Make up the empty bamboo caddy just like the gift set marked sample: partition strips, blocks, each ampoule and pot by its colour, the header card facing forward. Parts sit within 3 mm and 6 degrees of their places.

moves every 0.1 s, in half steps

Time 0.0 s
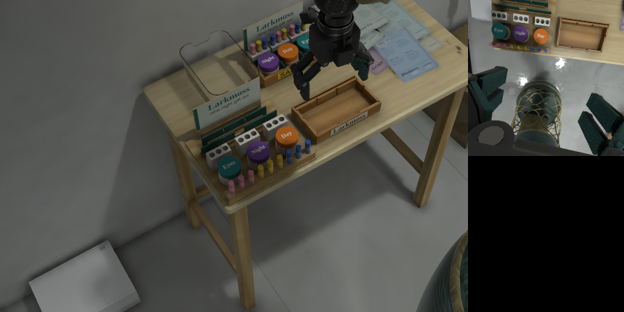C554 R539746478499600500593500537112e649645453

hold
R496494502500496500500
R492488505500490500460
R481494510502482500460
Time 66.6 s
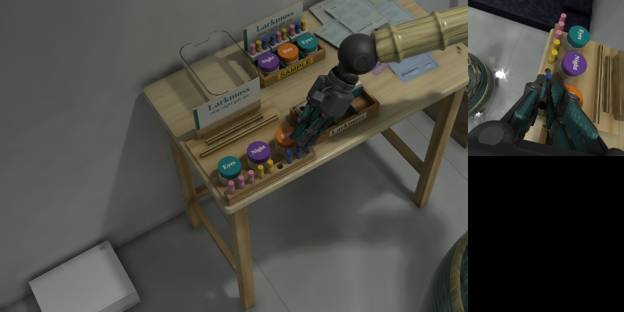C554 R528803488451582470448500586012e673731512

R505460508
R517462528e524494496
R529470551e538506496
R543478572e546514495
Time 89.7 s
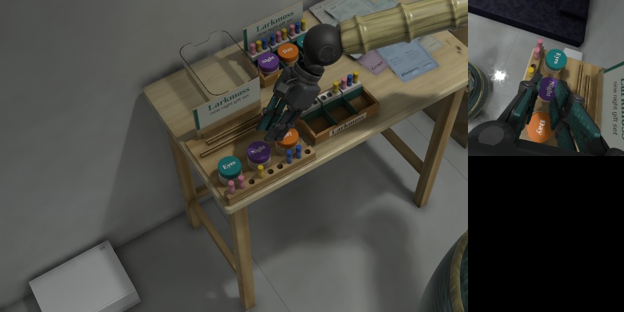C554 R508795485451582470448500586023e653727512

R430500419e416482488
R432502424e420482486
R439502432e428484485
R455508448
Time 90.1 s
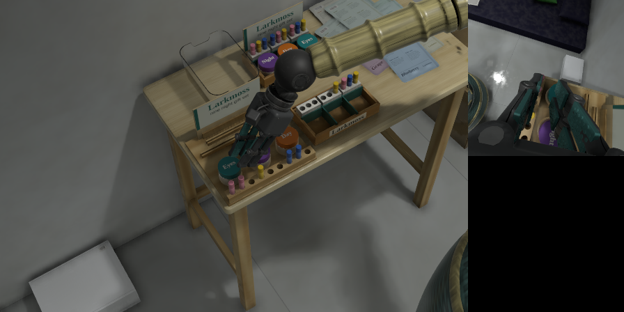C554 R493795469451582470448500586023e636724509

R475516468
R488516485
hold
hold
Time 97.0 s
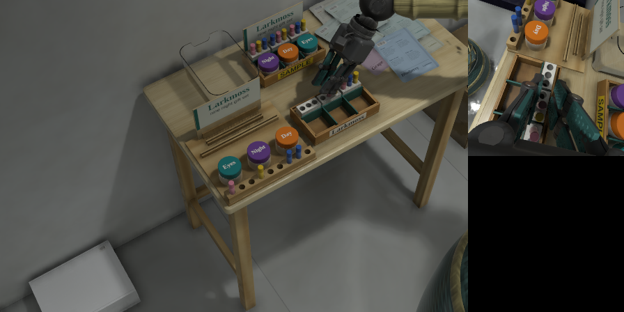C554 R543802527451582470448500586020e686742512

R498484498
R498470496
R492466485
R485472467500500500503
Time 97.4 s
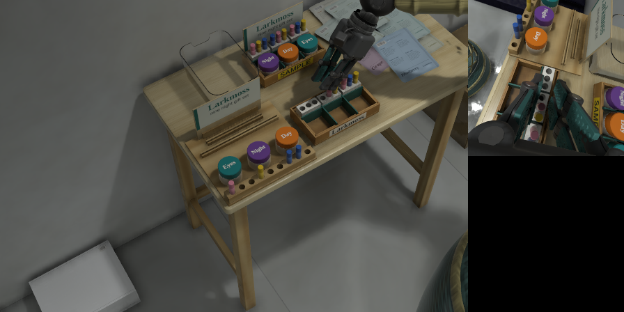C554 R543797525451582470448500586020e686739511

R472482444500500500503
R462488423e476488502
R457494412
R457500408
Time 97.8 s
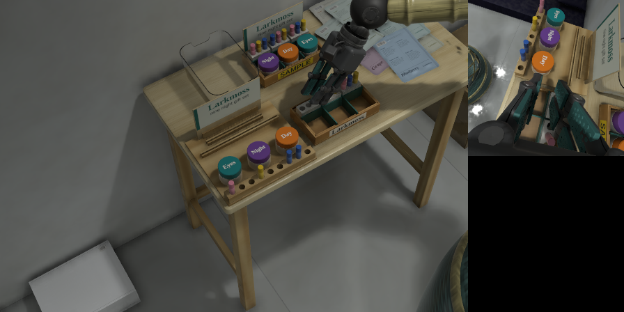C554 R535795510451582470448500586023e681735512

R457500408
R455498408e458482502
R459502416
R467508431500498502500
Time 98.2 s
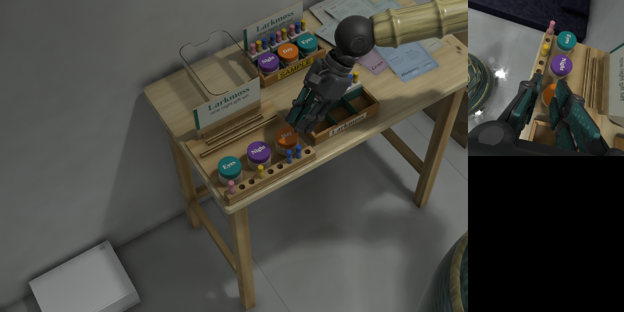C554 R525795491451582470448500586023e672730512

R479512456
R490516477
R497510492498500500500
R500504496
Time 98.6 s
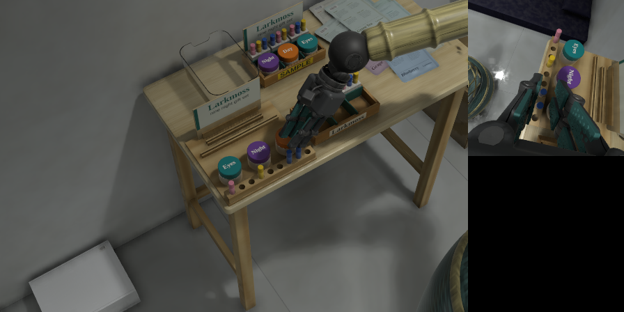C554 R522798484451582470448500585023e668729512

hold
hold
hold
hold
R498510500
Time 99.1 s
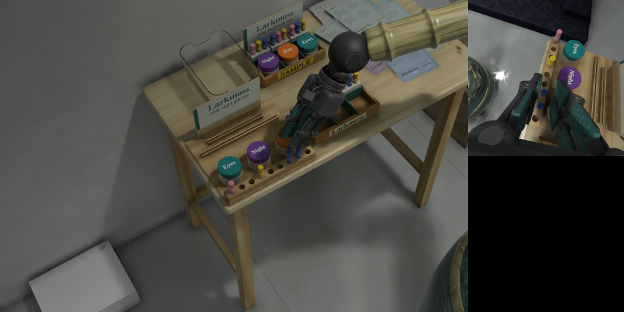C554 R522798484451582470448500585023e668729512

R498522502
R498530502e498518504
R500530500e500518504
R500524498e498512502
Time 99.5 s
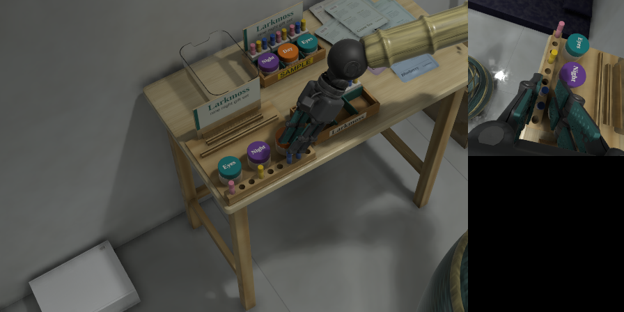C554 R522803484451582470448500585023e668733513

R500518498e500510502
R500508500
hold
hold
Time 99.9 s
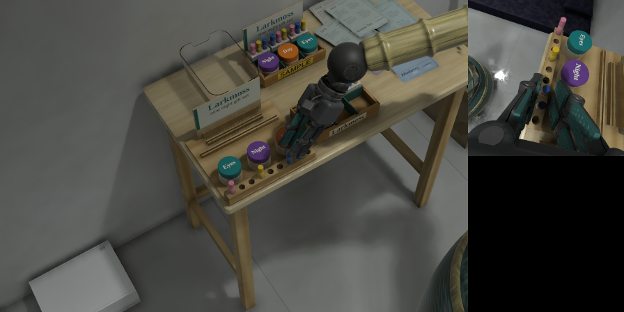C554 R522806484451582470448500585023e667734513

R498500500502500500485
hold
R500500498
hold
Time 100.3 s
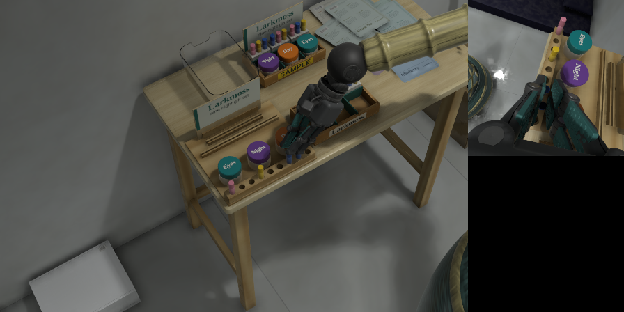C554 R522806484451582470448500585012e667733513

R500492500
R500478500500500500496
R500466500
R502460502
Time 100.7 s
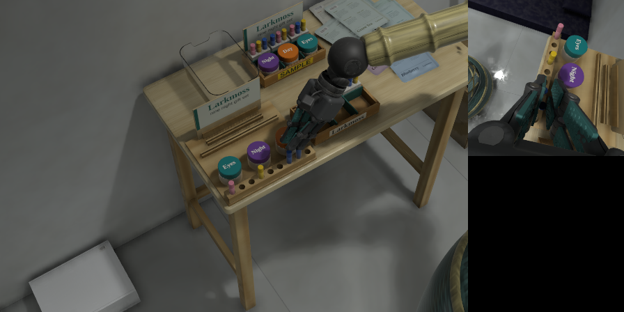C554 R522802484451582471448499585012e668731513

R508462519e518494498
R519466546
R529472571
R535476589
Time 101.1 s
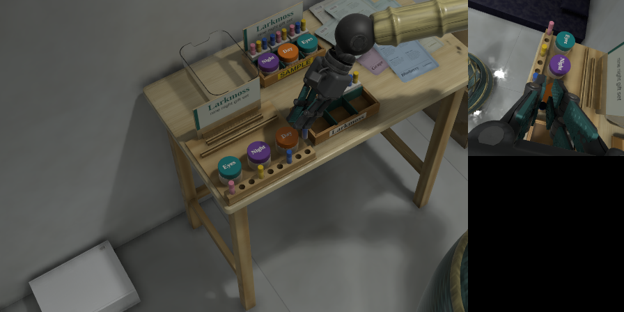C554 R527794496451582470448499585012e673730512

R540482597e540518498
R542484600e538522498
R540486595e532514497
R532490583e520510498
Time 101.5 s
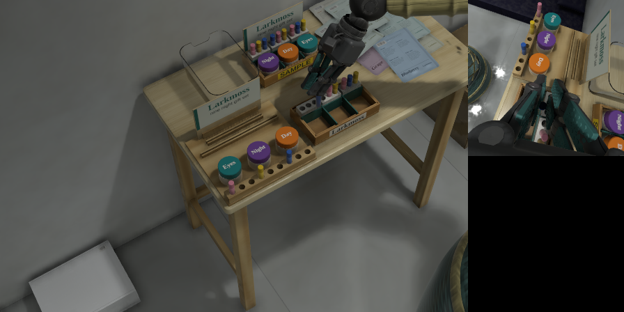C554 R536790517451582470448500585012e681734512

R524496562e514508499
R514506537e504512502
R506512516e500510502
R500510504
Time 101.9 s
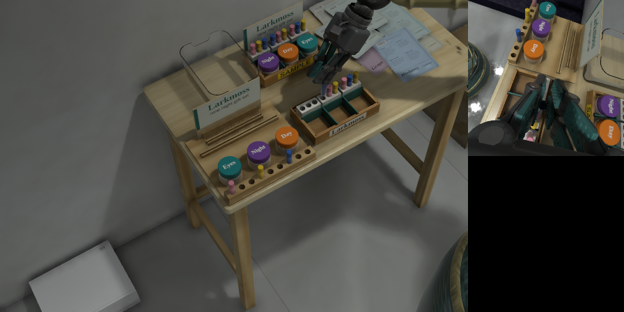C554 R539792524451582470448500585012e683737512

hold
R500500498
hold
R500500500
hold
R498504498
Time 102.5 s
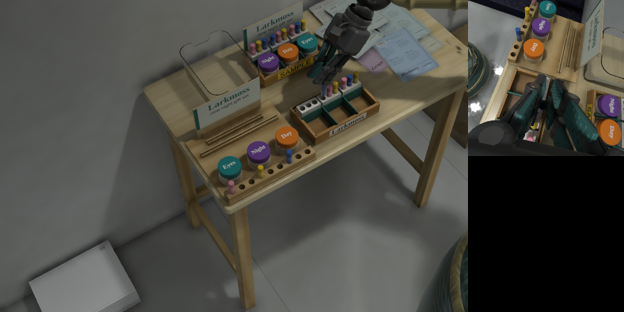C554 R539792524451582470448500585012e684737512

R498514498502502502500
R498518498
R500514500
R500510500
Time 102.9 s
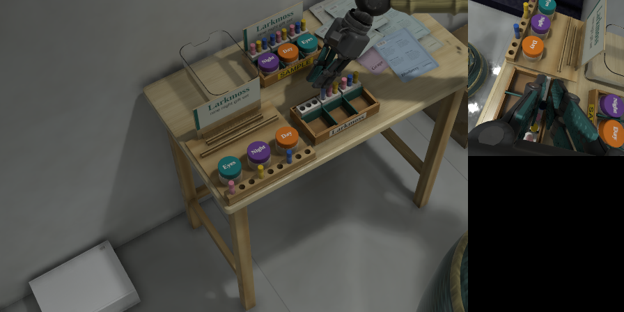C554 R539795524450582472449498586012e684738512

R500510500
R500516500
R500524500
R500526500
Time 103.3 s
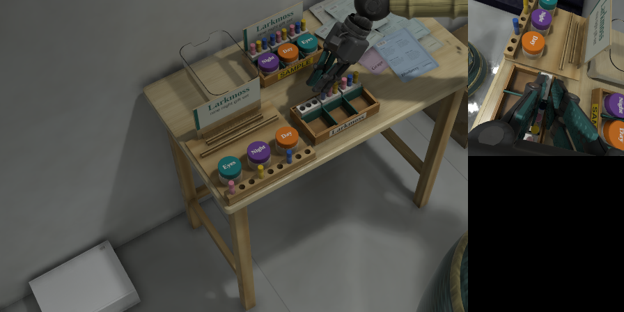C554 R539799524450582472449498586012e684739512

R500522498
R500516498
hold
hold
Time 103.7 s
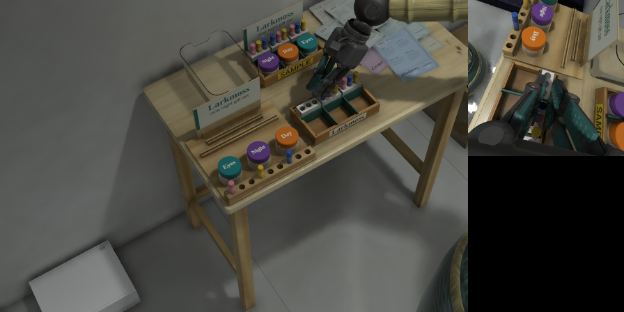C554 R539802524450582472449498586012e684740512

hold
R498498500502500500510
R498500500502500500508
hold
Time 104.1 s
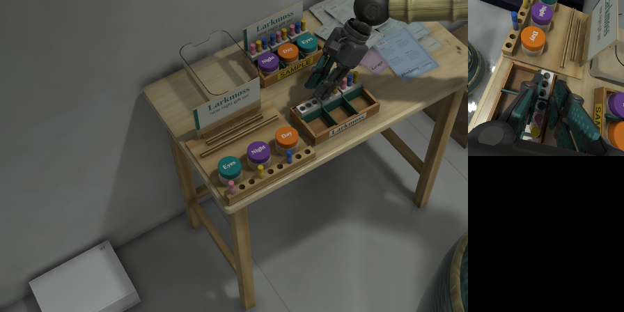C554 R539802524450582472449498586020e683740512

hold
R500490500e502504500
R500476500
R497468490
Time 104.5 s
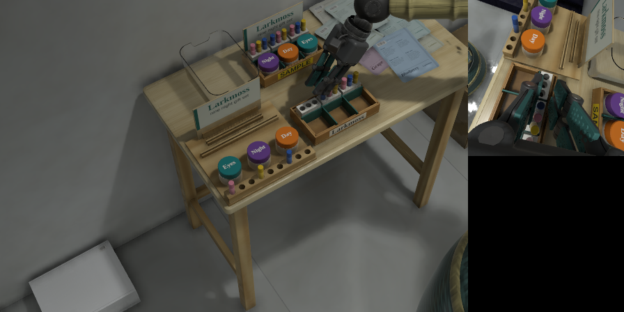C554 R539799524450582472449498586020e684740512

R487468475
R475476454498500500500
R465486431e474486503
R457494416e466484503
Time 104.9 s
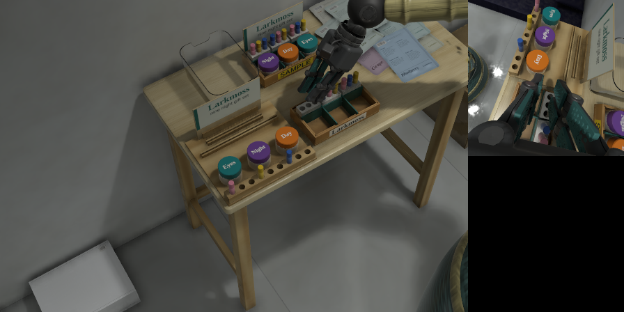C554 R533795512450582472449498586020e681736512

R452498406500500498500e456476502
R452498404e454480503
R452498406498498500500e452478501
R455500410e452480501
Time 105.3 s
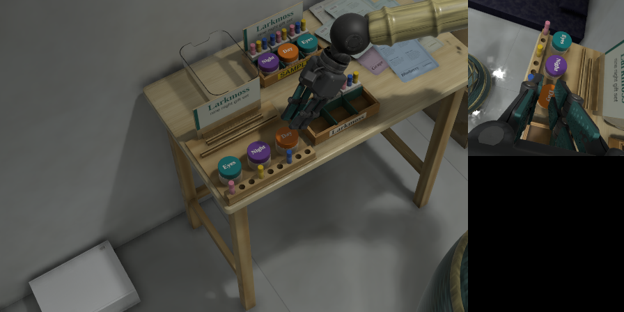C554 R524794495451582471448499586020e671731512

R460506420e450482499
R470510443e462490500
R482516466498500500500
R492514485
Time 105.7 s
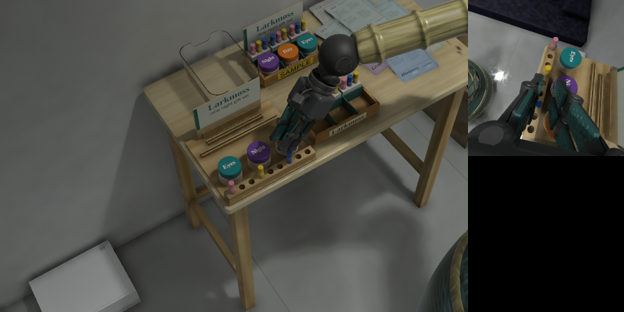C554 R517797482451582471448500586020e662728512

R497508494
hold
hold
hold
hold
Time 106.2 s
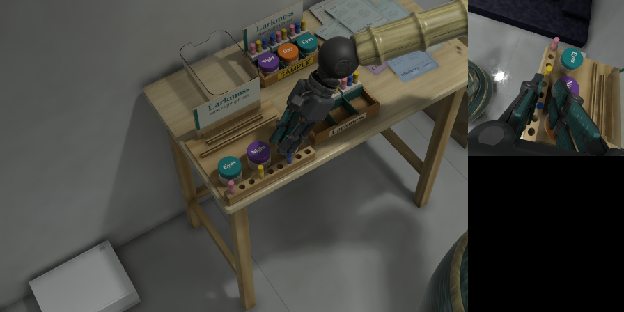C554 R517798481451582470448500585020e662729513

R500510500
R500522500
R500530500
R500530500
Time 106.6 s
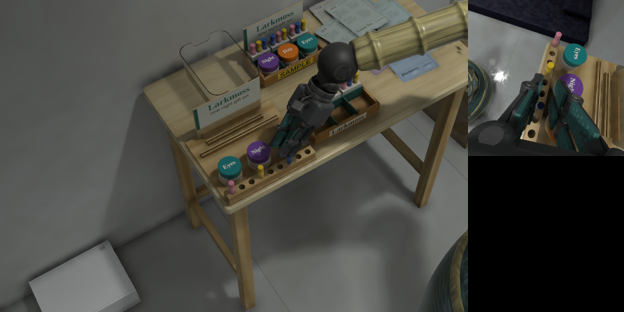C554 R517802481451582470448500585020e661730513

R500524500
R500516500e498512502
R500508500e500510502
hold
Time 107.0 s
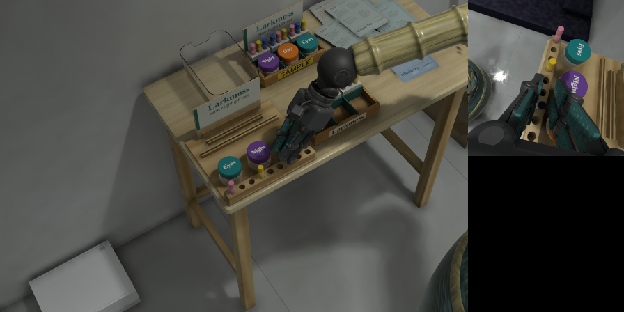C554 R517806481451582470448500585020e661733513

R500500500
R500500498500500500488
hold
hold
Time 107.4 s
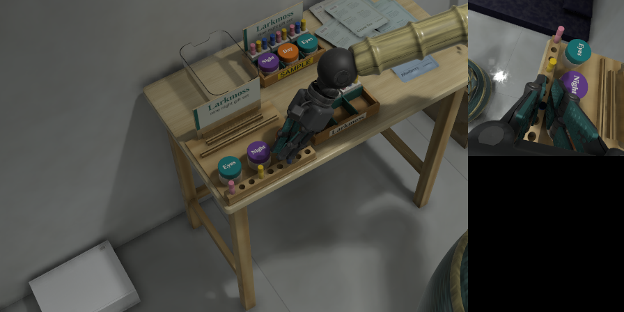C554 R517806481451582470448500585012e661733513

hold
R500498500
R500486500502500500496
R500474500
R500466500
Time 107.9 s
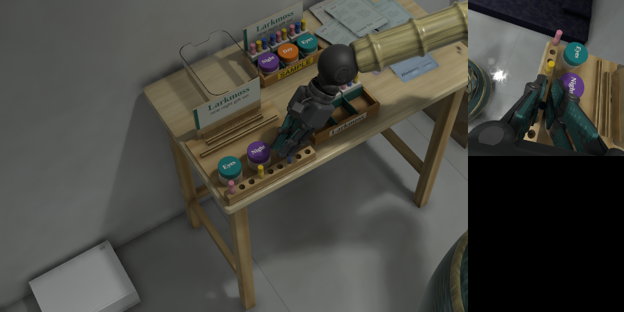C554 R517802481451582471448499585012e661730513

R500464502
R505456514e512490497
R511452529e522496498
R521460552e532502499
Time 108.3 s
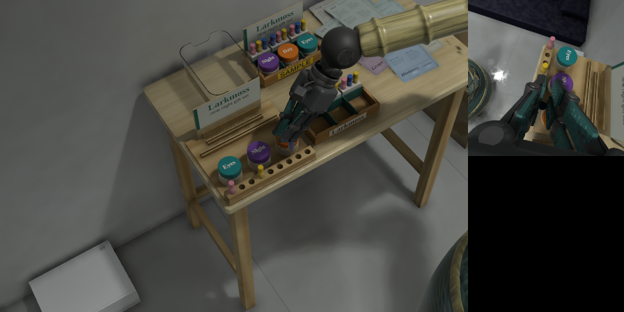C554 R519793486451582471448499585012e664728512

R529472571e538510500
R535484585e540514500
R537492589498502498500e538518500
R537494591e536522500
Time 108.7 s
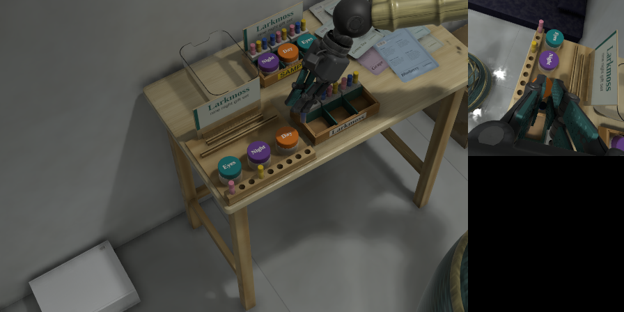C554 R527789504451582470449501586012e673731512

R535496585
R530500575
R524504562
R516510541
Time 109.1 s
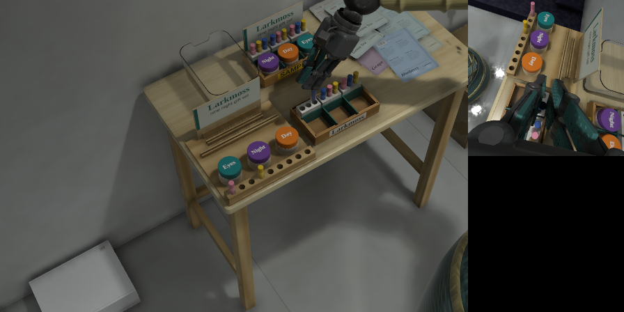C554 R533789518451582470449501586012e678734512

R508512519
R503510506
R500506500
hold
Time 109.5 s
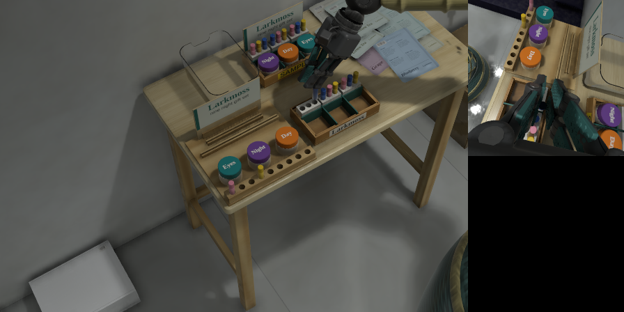C554 R534792521451582470449501586012e679735512

hold
hold
R500510498
R500518498502500502500
R498518500e502516502
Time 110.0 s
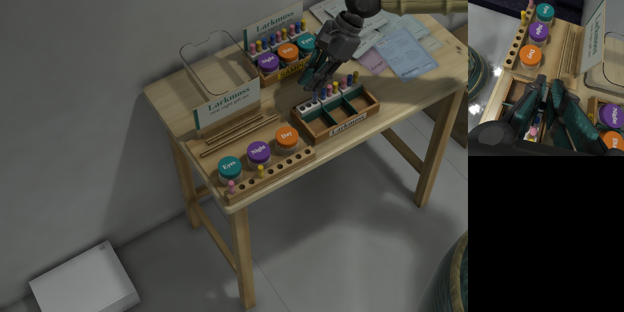C554 R534794521451582471449499586012e679736512

R500512500500500500500
R500512500
R500512500
R498518500
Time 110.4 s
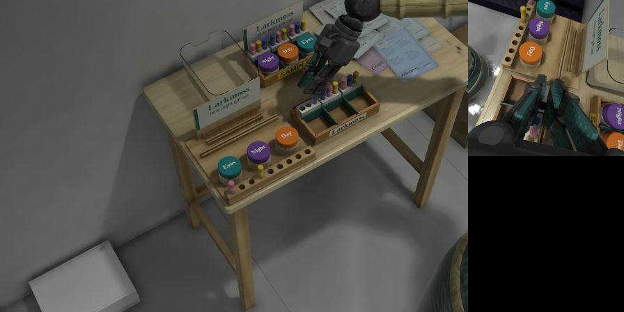C554 R534797521451582471449500586012e679738513

R498524500
R500526498
R502522498
hold
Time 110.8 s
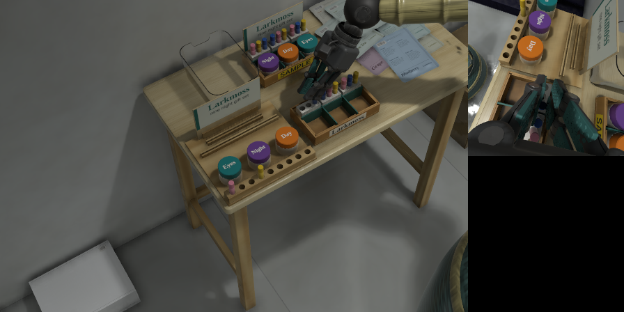C554 R534802521451582471449500586012e679740513

hold
R498500500
hold
hold
hold
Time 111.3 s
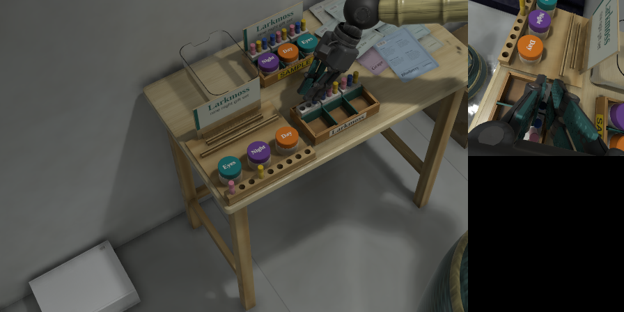C554 R534802521451582471449500586012e678740513

R500498500500500500510
R500498500500500500508
hold
R500500498
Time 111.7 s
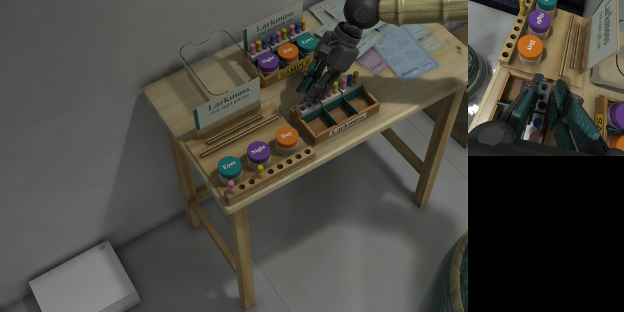C554 R534802521451582471449500586020e678740513

R500492498
R500476500
R493466493e500488498
R484468478500500500503e492486499
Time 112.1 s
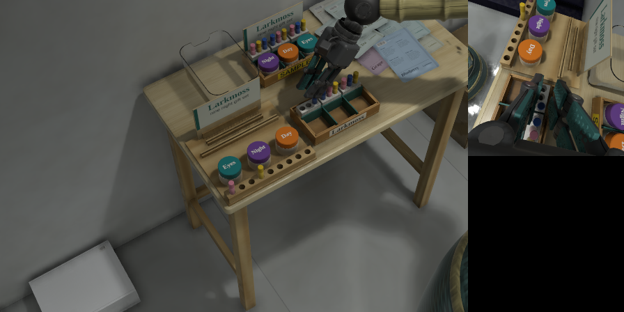C554 R533798520451582471449500586020e678738513

R472476457e482482500
R457486436e468480501
R448494419e456482502
R441498411e448484503
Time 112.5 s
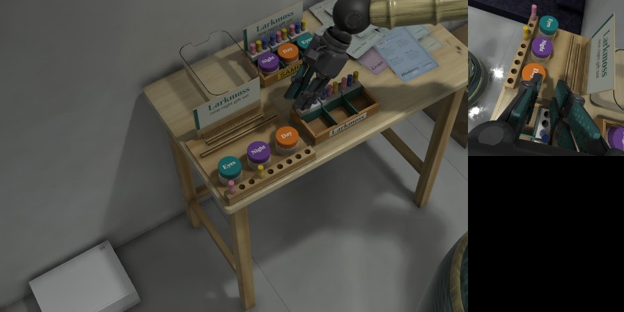C554 R526795510451582471449500586023e672734513

R443498411
R443500411
R441500411
R441500409500498500500e433480495
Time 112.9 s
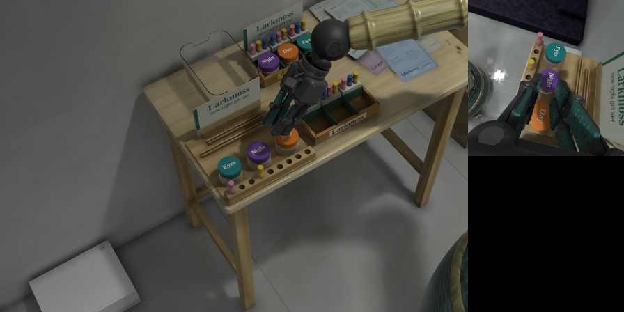C554 R513794491451582471449500586023e658728513

R445500417e437486494
R452504426
R464510445
R478516466
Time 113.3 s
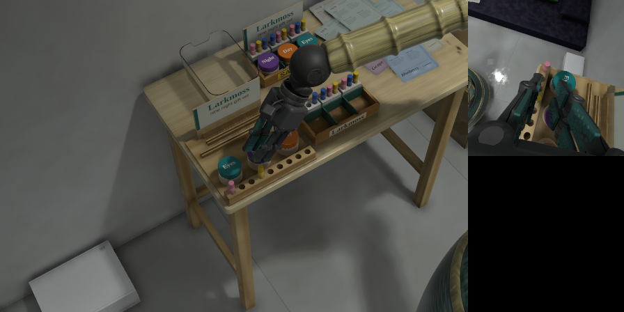C554 R502795474451582471448500585023e645725511

R491514487
hold
R500502498
hold
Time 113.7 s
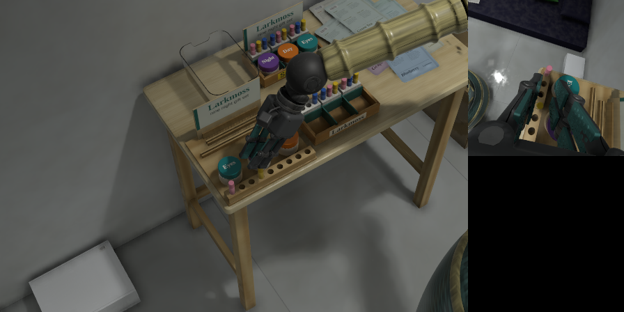C554 R500798471451582471448500586023e643725511

R500500500
hold
hold
R500500502
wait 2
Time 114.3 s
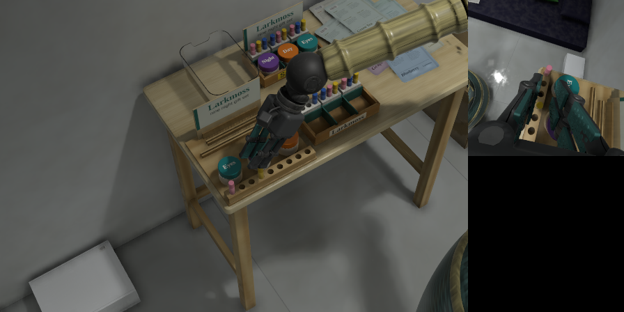C554 R500798471451582470448500585023e643725511

hold
R500510498
R500522498
R500530500e498520504
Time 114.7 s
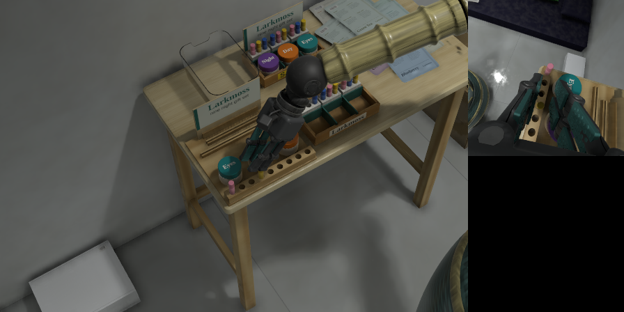C554 R500801471451582471448500585023e643726511

R500528500
R500524500
R500516500
R500508500
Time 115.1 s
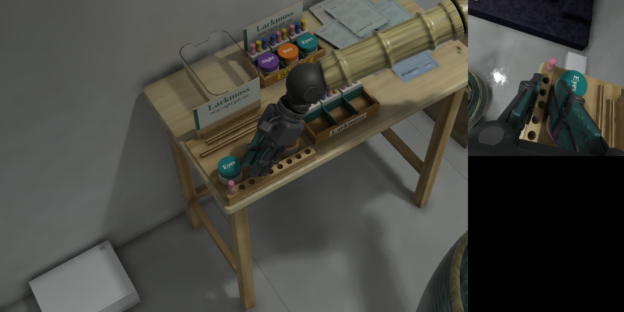C554 R500805471451582470448500585023e642729511

R500502500
R500500498500500500485
hold
R500500500
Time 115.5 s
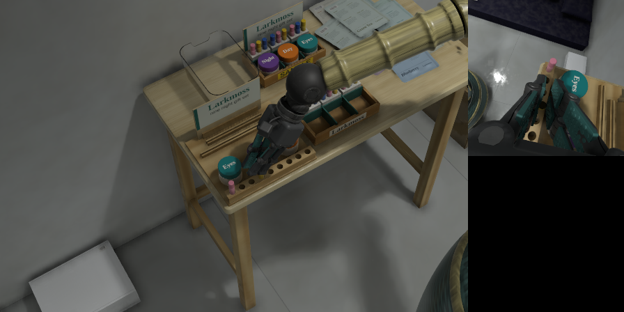C554 R500806471451582470448500585012e642729511

hold
R500498500
R500486500500500500496
R500474500
R500466500
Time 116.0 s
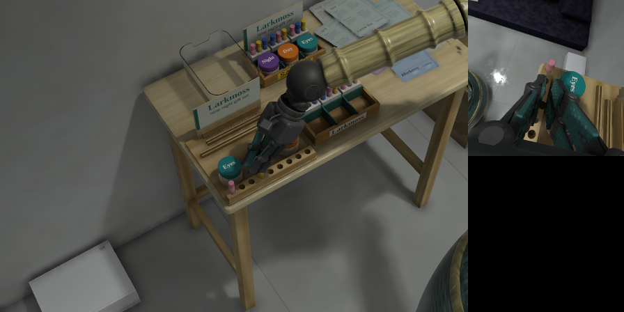C554 R500803471451582470448500585012e643727511

R500462502e510490499
R507456513
R517454528
R533460551
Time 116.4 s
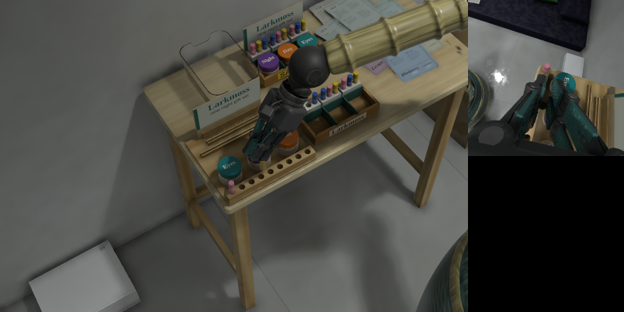C554 R502794474451582471448500586012e646725511

R543472572e561514508
R551484583e565524510
R551494585e559522506
R551496583e557522504
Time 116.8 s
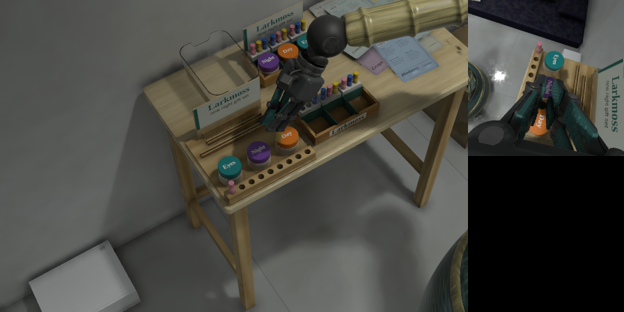C554 R511790489451582470448500585012e660728512

R553496583e555522503
R553496585e550518501
R551498583e546516499
R544502574e536518500
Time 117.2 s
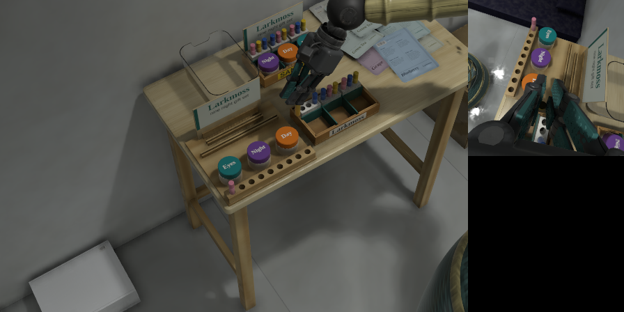C554 R523789507451582470448500585012e671733513

R536504561
R522510538
R510514519
R503512506
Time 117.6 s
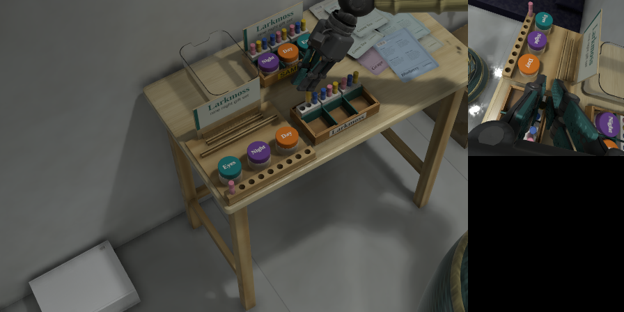C554 R530791518451582470448500585012e675735513

R500506502
hold
R500500498
hold
